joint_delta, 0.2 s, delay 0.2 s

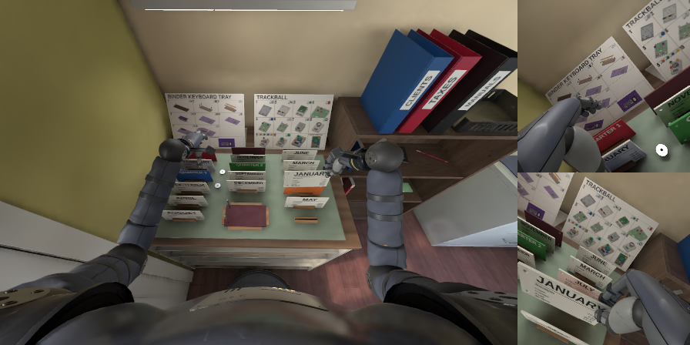R joints 11 17 3 122 25 -98 14, 484 -247 209, -7 17 -98, 100 -2 -7, 0, tips 15 40 124, 21 54 126, 5 55 125, -13 48 122, -28 51 109. L joints 19 21 -14 102 11 -67 19, 615 234 178, 24 0 -97, -97 1 -24, 96, tips 15 19 119, 21 -113 120, 4 -114 121, -13 -114 117, -28 -111 98. Torso joints 864. Base. Head 0 54. Camera 125 1 715, 58 0 -81, 0 -100 0

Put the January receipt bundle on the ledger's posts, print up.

R686460404280467486526500t501513495i499492497m500496498l500500500 L391406430586238638611500t500500500i500500500m500501500r500500500l500501500 B500500500
